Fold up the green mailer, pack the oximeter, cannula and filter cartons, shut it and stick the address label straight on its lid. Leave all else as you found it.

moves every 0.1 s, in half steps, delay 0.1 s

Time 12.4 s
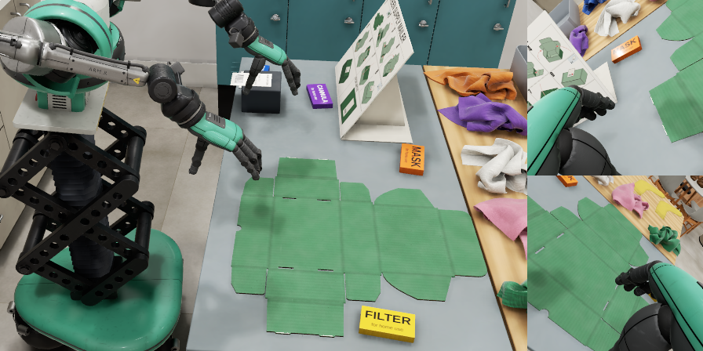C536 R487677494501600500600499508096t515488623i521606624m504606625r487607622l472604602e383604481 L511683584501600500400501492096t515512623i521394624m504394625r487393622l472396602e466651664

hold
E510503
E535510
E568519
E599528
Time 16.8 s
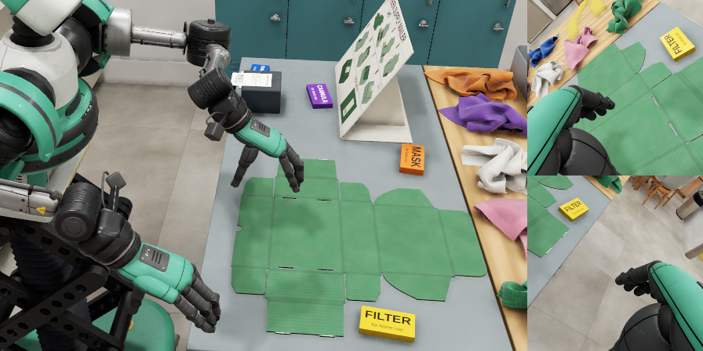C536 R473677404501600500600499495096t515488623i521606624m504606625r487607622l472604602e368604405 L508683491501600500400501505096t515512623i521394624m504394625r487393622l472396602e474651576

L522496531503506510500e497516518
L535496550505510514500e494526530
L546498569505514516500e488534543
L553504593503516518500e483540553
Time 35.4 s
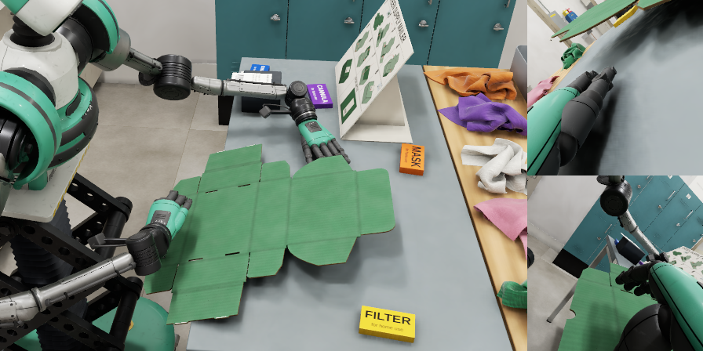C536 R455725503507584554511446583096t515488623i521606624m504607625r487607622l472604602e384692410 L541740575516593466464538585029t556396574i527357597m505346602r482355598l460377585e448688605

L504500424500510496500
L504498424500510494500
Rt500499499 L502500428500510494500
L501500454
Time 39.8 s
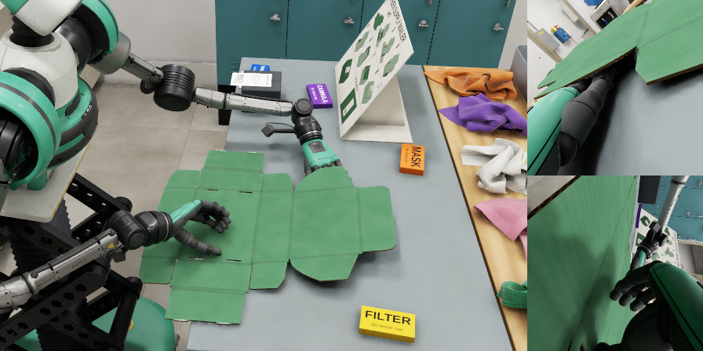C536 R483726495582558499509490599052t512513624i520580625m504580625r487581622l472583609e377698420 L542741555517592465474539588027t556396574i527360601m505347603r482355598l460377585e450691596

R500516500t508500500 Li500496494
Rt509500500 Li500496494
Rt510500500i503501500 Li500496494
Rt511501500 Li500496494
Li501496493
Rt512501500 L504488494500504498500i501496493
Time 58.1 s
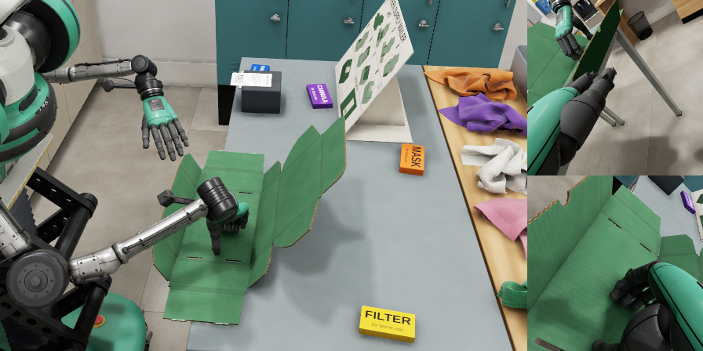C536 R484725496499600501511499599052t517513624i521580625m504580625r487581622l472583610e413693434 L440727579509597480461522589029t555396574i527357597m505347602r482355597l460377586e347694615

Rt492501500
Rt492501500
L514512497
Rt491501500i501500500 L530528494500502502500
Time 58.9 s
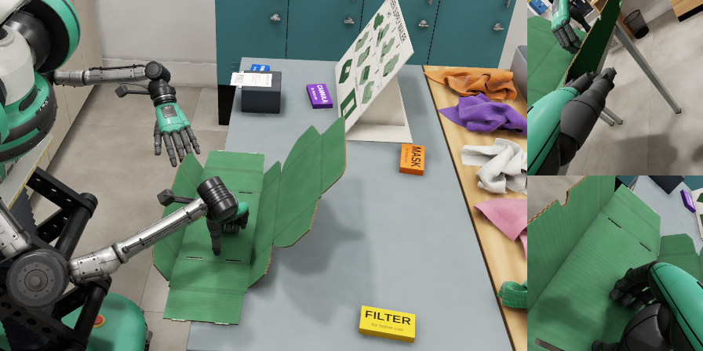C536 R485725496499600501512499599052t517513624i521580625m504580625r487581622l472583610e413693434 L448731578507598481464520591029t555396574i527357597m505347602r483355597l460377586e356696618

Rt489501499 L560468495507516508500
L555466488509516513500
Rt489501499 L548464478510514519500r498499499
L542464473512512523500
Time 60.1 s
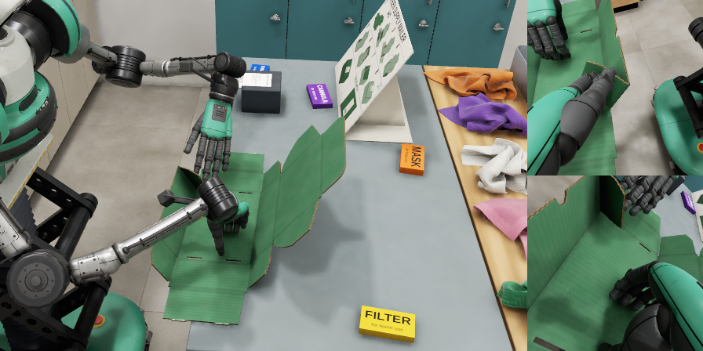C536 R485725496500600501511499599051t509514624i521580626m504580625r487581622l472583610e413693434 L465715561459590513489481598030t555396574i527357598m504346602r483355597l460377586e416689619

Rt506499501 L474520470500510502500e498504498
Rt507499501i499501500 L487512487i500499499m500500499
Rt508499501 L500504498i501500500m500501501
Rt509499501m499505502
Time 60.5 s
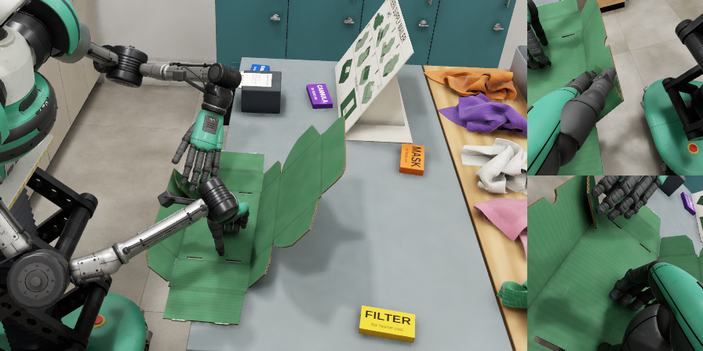C536 R485725496500600501510499599051t510514624i521581626m505580625r487581622l472583610e413693434 L460717556458589516495480598030t555396574i526356596m504346601r483356597l460377586e417688619

Rt510499501m499505502 Li501500500
Rt511499501 L504502498500502502500i501500501
hold
Rt512499501m498505502
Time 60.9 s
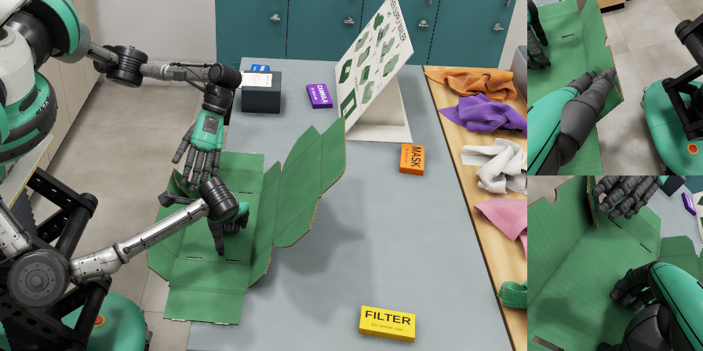C536 R485725496500600501510499599052t512513624i521581626m505580625r487581622l472583610e414693434 L461717556458589516495480598030t555396574i527356596m504347602r483356597l460377586e417688619

hold
Rt509500500i500500499 Li500502502
hold
Rt505501500 L517496513498496498500
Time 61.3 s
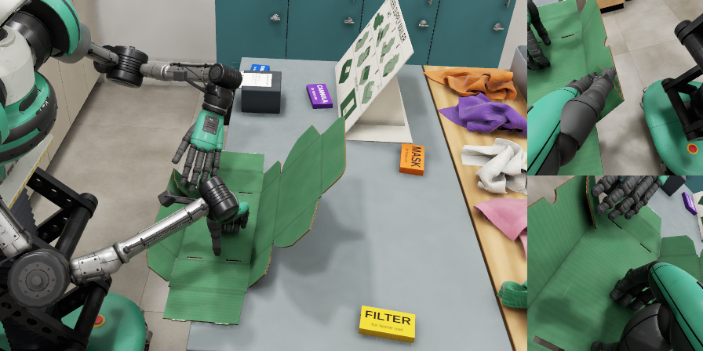C536 R485725496500600501510499599053t518512625i520581625m504580625r487581622l472583610e414693434 L461717556458589516495481598029t555396574i527357598m504347602r483356597l460377586e417688619

Ri501500500 L541484535493492492500i501500499
Rt502501500 L550482552489490485500i501499498
Rm498505502 L543494559482492477500i500498498
Rt501501500 L537510557480492471500
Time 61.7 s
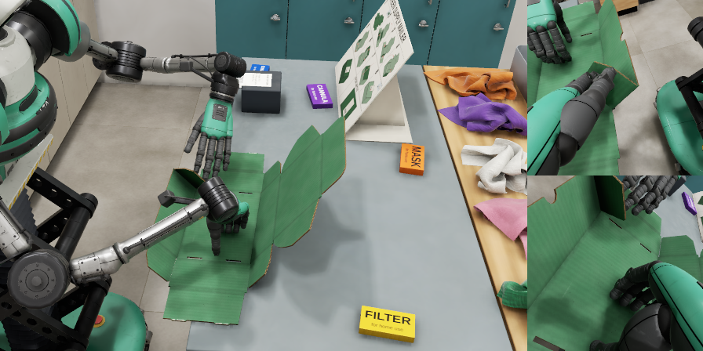C536 R485725496500600501510499599053t519512624i521581625m504580625r487581622l472583610e414693434 L468714564464593508489487599029t555396574i527357597m504347602r483356597l460377586e416686622

Rt500502500 L541522557482492471500i499500500
Rt500502500 L553534558484492471500
Rt499502500m499506502 L567544559484490471500
Rt499502501 L578546554486488475500
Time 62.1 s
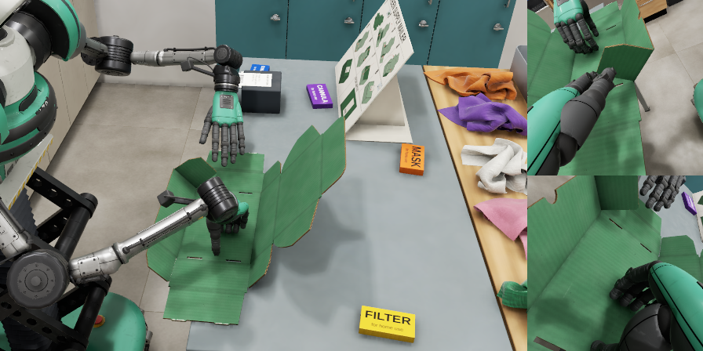C536 R485725496500600501510499599053t518512624i521581625m504580625r487581622l472583610e413693434 L478720576485599493482504598029t555396574i527357597m504347602r483356597l460377586e407686628

Rt498502501i500499501 L586544546488488479500
L595538535493490485500
Rt497502501m499505503 L602532526497490490500
Ri499499500 L604528518497490492500
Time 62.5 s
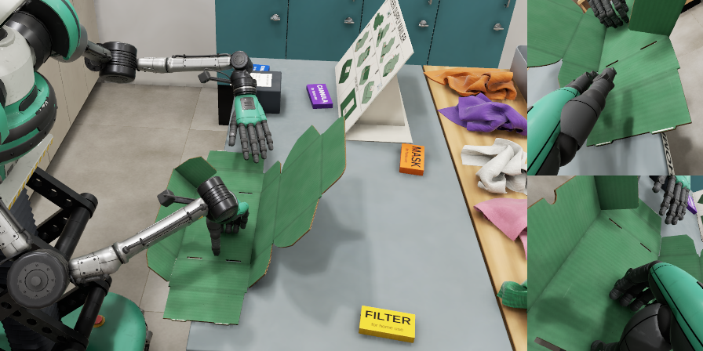C536 R484725496499600501511499599053t518513625i521581626m503581625r487581622l472583610e413693434 L496728585500599484476515596030t555396574i527357597m504347602r483356597l460377586e410688624

Rt496502500m500505502 L599526510500492494500
L573520490500494496500
Rt495503500 L537512461
Rt494503500 L505508441502498498500
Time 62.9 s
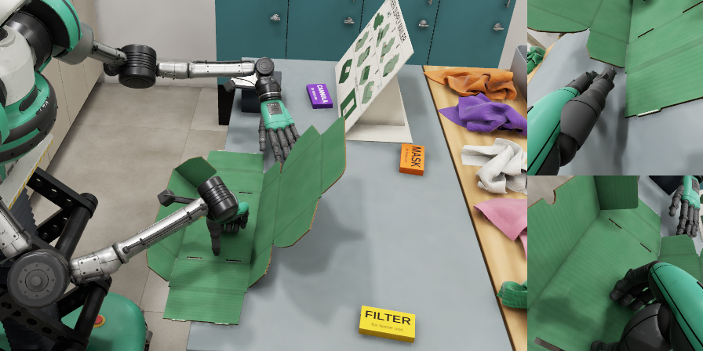C536 R485725496499600501511499599052t518513625i521580625m504580625r487581622l472583610e413693434 L513732586504598483471518594030t555396574i526357597m504347602r483356597l460377586e425686614

L491502438
Rt493503499 L476496454502500500500
Ri501500500 L462484475504500502500
Rt492503499 L453476488506500506500i501500500
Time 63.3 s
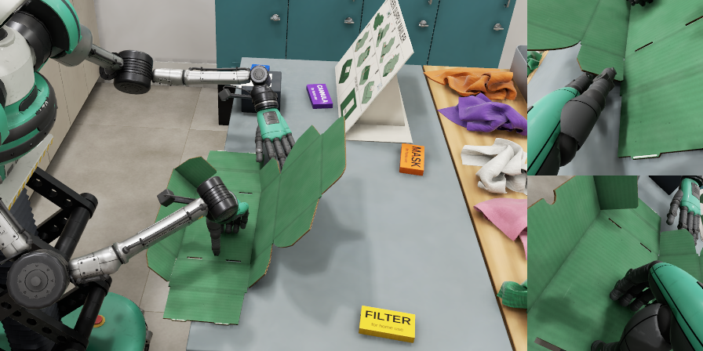C536 R484725496499600501511499599053t518513625i520580625m504581625r487581622l472583610e413693434 L509732575505599485471516594029t555396574i526357597m504347602r483356597l460377586e422689613

L453470486509502509500
Rt493503500 L458468479513502515500
Rm500505502 L466466475517502519500
L469466468518498521500i502499499
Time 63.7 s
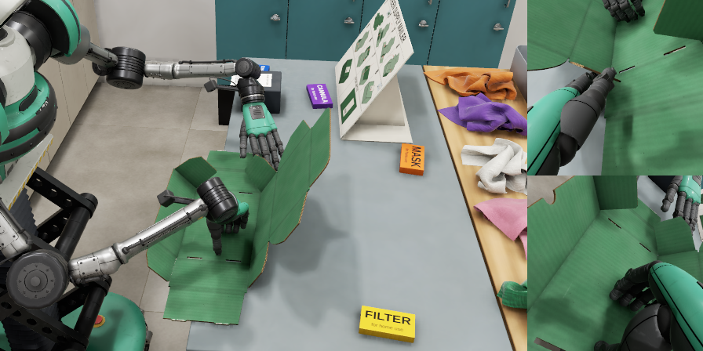C536 R485725496499600501511499599051t514514624i521580625m504581625r487581622l472583610e413693433 L499725572498600493470506595029t555396574i525357598m504347602r483356597l460377586e416689618

Rt495502500 L469468464520494523500
L467470460520488523500i503498498
L466470454518484521500
L468474452515482519500
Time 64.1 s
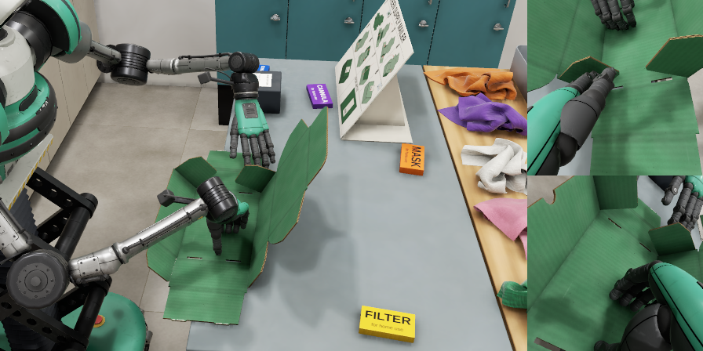C536 R485725496499600501511499599051t514514624i521580625m504581625r487581622l472583610e413693433 L491718565483598506464488592029t555396574i528356596m502348603r483356597l460377586e420687618

L474480452515480519500i499501501m502498498
Rt496501500 L484486453515476517500m502498498
L494492450515474515500
L504498448517472513500m502499499
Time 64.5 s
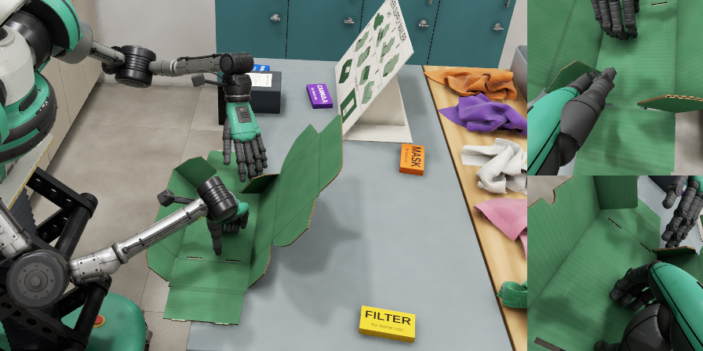C536 R485725496500600501512499599051t514514624i521580625m504581625r487581622l472583610e413693434 L485713556469594513451473583030t555396574i527357597m504347602r483356597l460377586e423686615

Rm500505503 L510504447517472511500
L511506459513478507500
Lm501499499
Rt496500500i500501500
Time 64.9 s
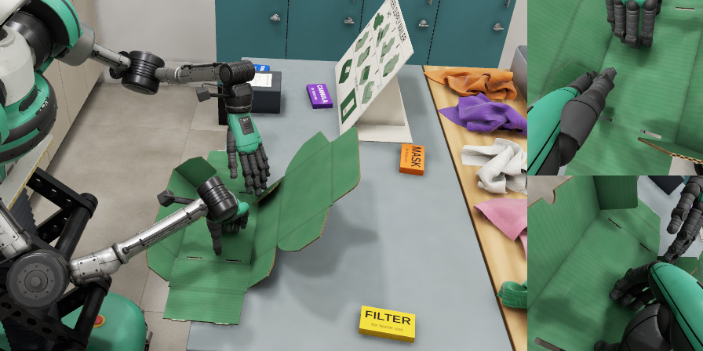C536 R485725496500600501511499599051t515514624i521580625m504581625r487581622l472583610e413693434 L485713546461591516440462570030t555396574i527357597m505346602r483356597l460377586e430686607

L504504502500500500500m500499498
Ri499500500 Lm499498497
hold
Lm498500500
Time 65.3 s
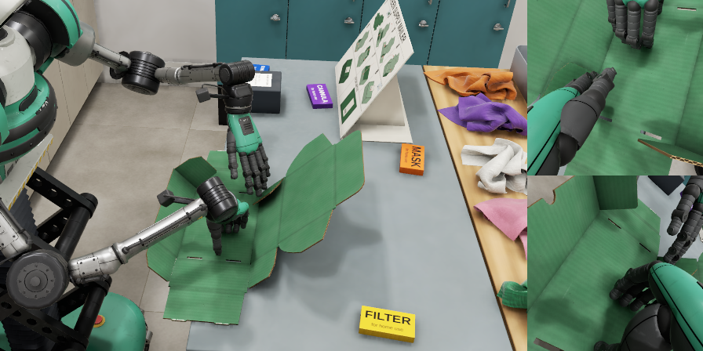C536 R485725496500600501511499599052t514513624i521581625m504580625r487581622l472583610e413693434 L485713546461591516440462570030t555396574i527357597m506345600r483356597l460377586e430686606

Lm498501501
Rt497500500 Lm498502502
Ri501500500
Rt497500501 Lm499501501
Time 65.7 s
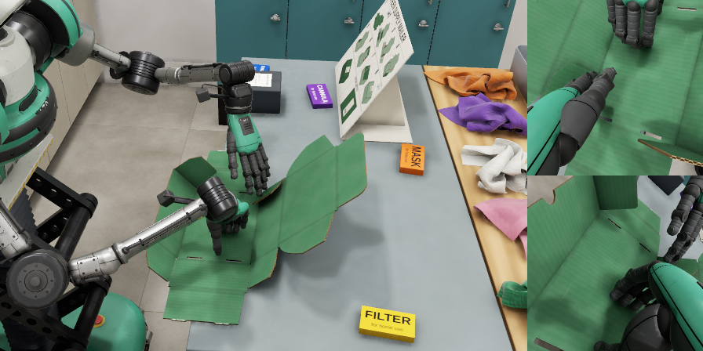C536 R485725496500600501511499599052t514513624i520580625m504580625r487581622l472583610e413693434 L485713546461591516440462570030t555396574i527357597m504346601r483356597l460377586e430686607

Lm500501501
Lm500501501
Rt497500500 L506502502500500502500
Rm501506502 L509492517495508510500m500501502
L515480539489516517500m500501502
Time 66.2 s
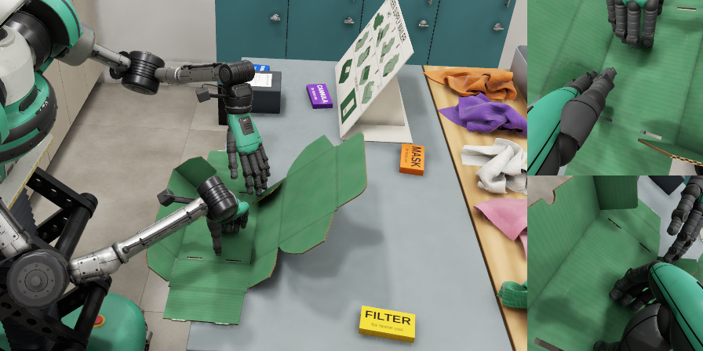C536 R485725496500600501511499599051t515514625i521580625m504580626r487581622l472583610e413693434 L485713547461591516440462570029t555396574i527357597m504347602r483356597l460377586e430686607

L516482551485520509500m500500501
Rt497499500 L514492555486520495500m500499499
Rm500506502 L510502553485518483500m500499499
L508508554484518477500m500499498
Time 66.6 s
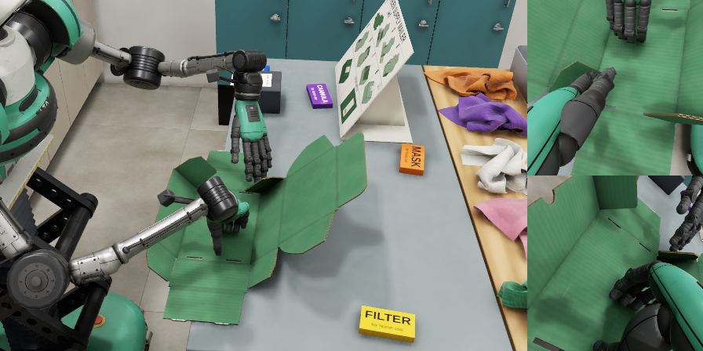C536 R485725496500600501511499599051t515514625i521580625m505580625r487581622l472583610e413693434 L487710556459590513451466581029t555396574i527357597m504348604r483356597l460377586e429684610

L500516554484516473500
Rm499506502 L492520555484512471500
L480524556482508469500
L470526554480506469500
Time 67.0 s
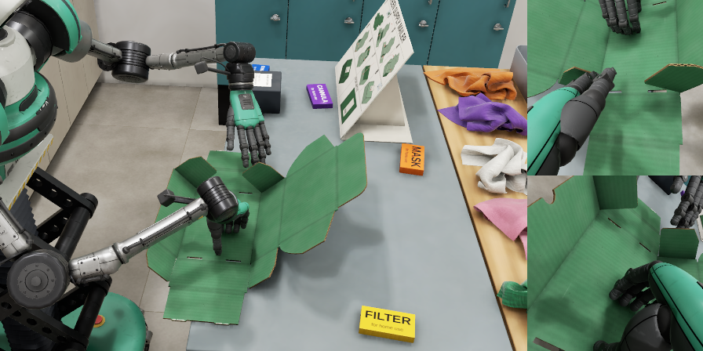C536 R485725496500600501511499599051t515514625i521580625m504580625r487581622l472583610e413693434 L487712567479598506457485589029t555396574i527357597m504347602r483356597l460377586e418686621

L464530553480502471500
Rt497499499 L460532551480500473500
L447538544480494479500
Ri499500500m500507502 L437544539481488483500e372518500
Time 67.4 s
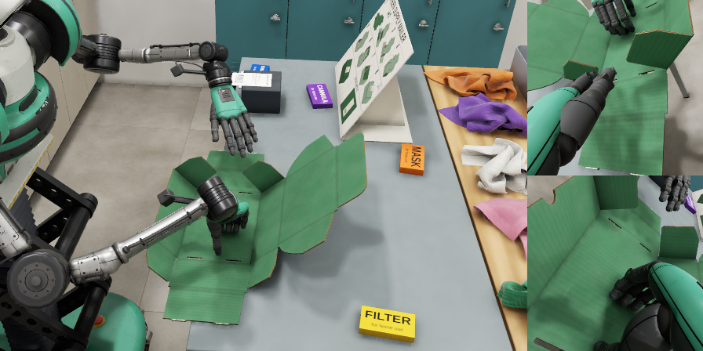C536 R485725496500600501511499599052t515514624i521580625m504580625r487581622l472583610e413693434 L480718578501600491459509591029t555396574i527357597m504347602r483356597l460377586e395686632

Rt498499500m500507502 L427550536479482486500e360530475
L417556539477480488500e352530453
Rt498499501 L411558539475478488500
L411558537475478488500
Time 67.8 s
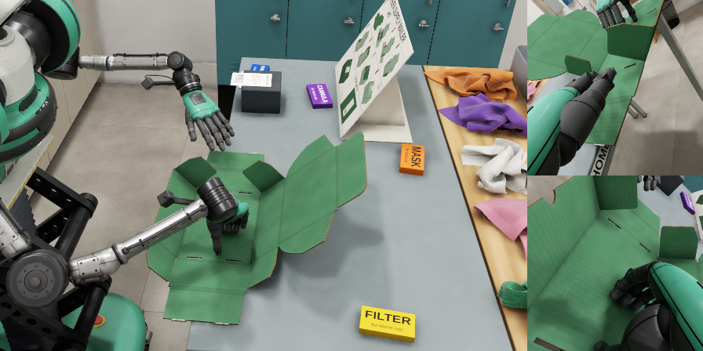C536 R485725496500600501511499599052t515513624i521580625m504580625r487581622l472583610e413693434 L465727585516596476452529583029t555396574i527357597m504347602r483356597l460377586e366691628

L422564526479476490500
L437572511485476493500
L458580495490474497500
L475580482496474500500
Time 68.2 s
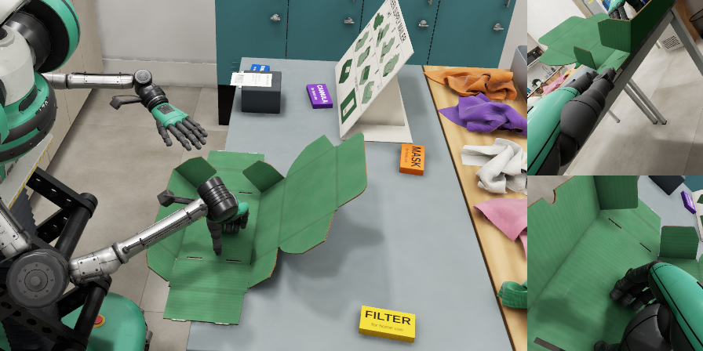C536 R485725496499600501511499599052t515514624i521580625m504581625r487581622l472583610e413693434 L449739591530589466442545568029t555396574i527357597m504347602r483356597l460377586e343694611

L500564478498480502500
L529536482500488502500
Rt499498501 L549512486
L557502488
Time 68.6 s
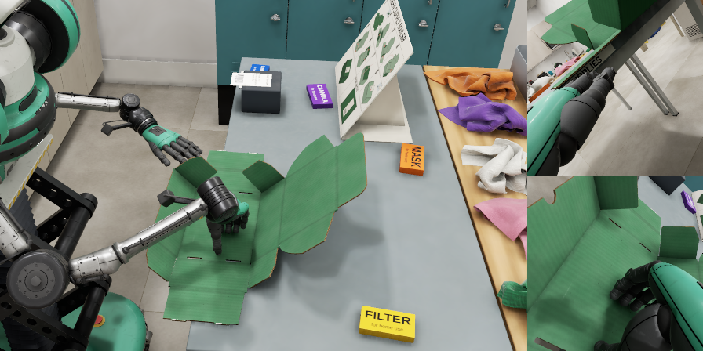C536 R485725496499600501511499599052t515514624i521581625m504581625r487581622l472583610e413693434 L448751588535588469433547558029t555396574i527357597m504347602r483356597l460377586e340697601

L550488492500502502500
L538470497500504502500
Rt499497500 L530454500500510500500
L530440500500518500500
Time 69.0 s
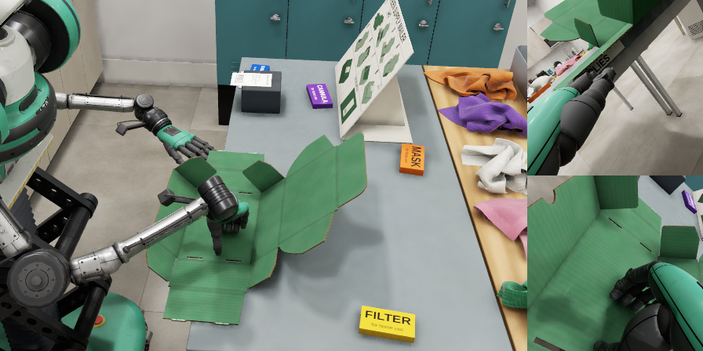C536 R485725496499600500511500599052t515514625i521581625m504581625r487581622l472583610e414693434 L457749586534589469433546559029t555396574i527357597m504347602r483356597l460377586e347700605

L536434497500526500500
Ri500499501 L546432494500534500500
L551438484498536500500
L548446472498536500500i500498498
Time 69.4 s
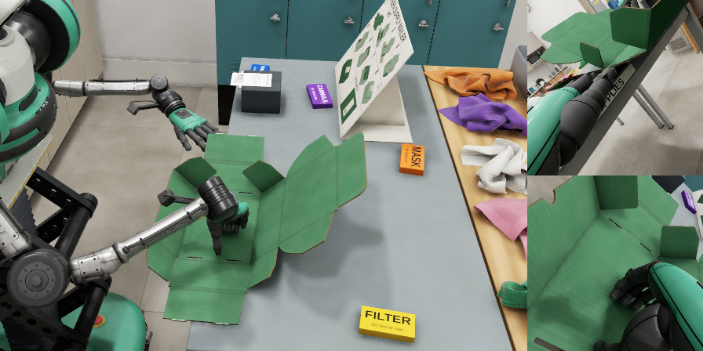C536 R485725496499600501511499599052t515514624i521580625m504580625r487581622l472583610e414693434 L464735586528589463445546570029t555396574i527358599m504347602r483356597l460377586e357699615

Rm500507502 L543456459500534500500
L538466449500532500500i500498497
L531480439500526500500i500498497
L525494432500522500500
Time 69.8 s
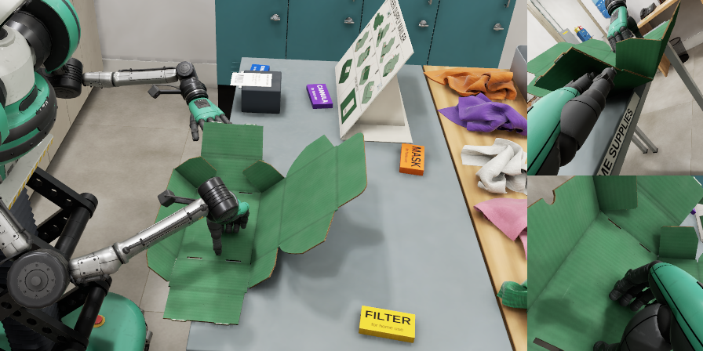C536 R485725496499600501511499599052t515513624i521580626m504581625r487581622l472583610e413693434 L472725578518589457464546581029t555396574i527357598m504347602r483356597l460377586e375698622

Ri500500499 L518500442500516500500i500499499
L513500465500510500500i500500501
Ri500501499 L510494499i500501502
Ri500501500 L508486531
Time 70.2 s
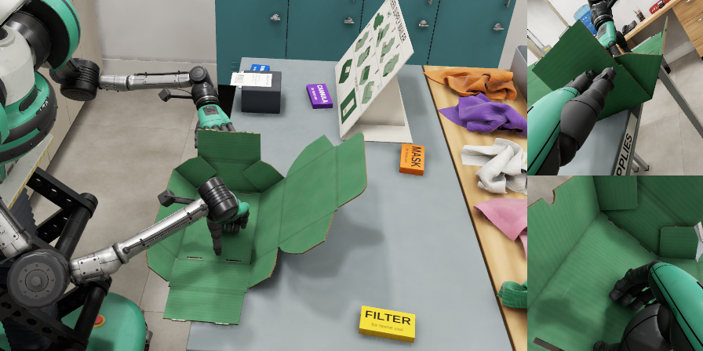C536 R485725496499600501511499599052t515513624i521580625m504581625r487581622l472583610e413693434 L475724567513589455475547585030t555396574i527355595m504347602r483356597l460377586e385700620

R498532494 L506480554500498502500i500501501
L503478564500496502500
L503474570500496500500
L504468578500494500500e492476527
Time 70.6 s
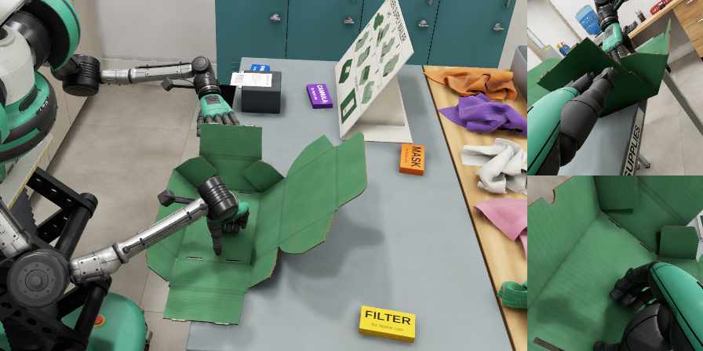C536 R485725496500600501511499599052t515513624i521581625m504581625r487581622l472583610e413693434 L476720577513588455474547585029t555396574i527357597m504347602r483356597l460377586e385697623

Ri500499500 L503452568500492502500
Rt499497501m499506503 L500428546502494502500
L505422514506498502500
L513434485512506503500
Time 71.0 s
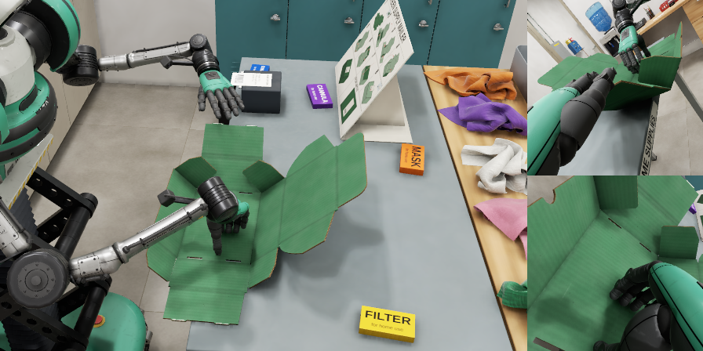C536 R485725496500600501511499599052t515513624i521581625m504581625r487581622l472583610e413693434 L475709590515588456470547583029t555396574i527357597m504347602r483356597l460377586e383692629

L525450458518514505500
L532464443524520504500
Rt499496500 L533474437528524504500
L533476435528524504500
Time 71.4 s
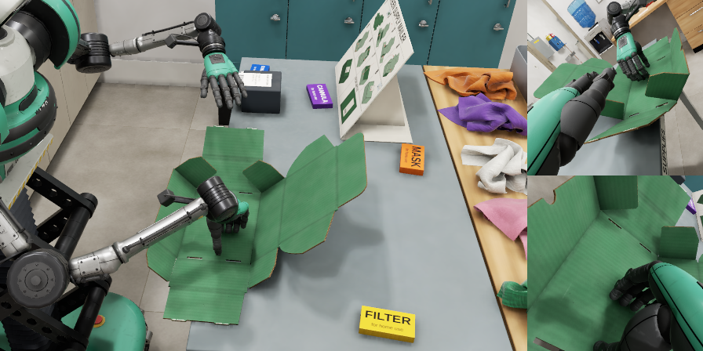C536 R485725496500600501511499599052t515514625i521580625m504581626r487581622l472583610e413693434 L479697584510594467476535591029t555396574i527357597m504347602r483356597l460377586e393685633

Rm500506502 L533476435528524504500
L535476433526524504500
L535476433526524504500
L533476433526524504500
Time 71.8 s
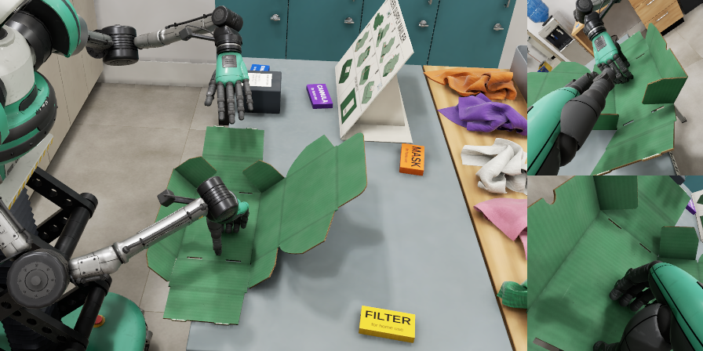C536 R485725496500600501511499599052t515513625i521580625m504580625r487581622l472583610e413693434 L484692572503599486492514599029t555396574i527357597m504347602r483356597l460377586e413679630

Rt499497500m499506502 L524480452520518504500
L514490477510508501500
L506500496502502500500
hold
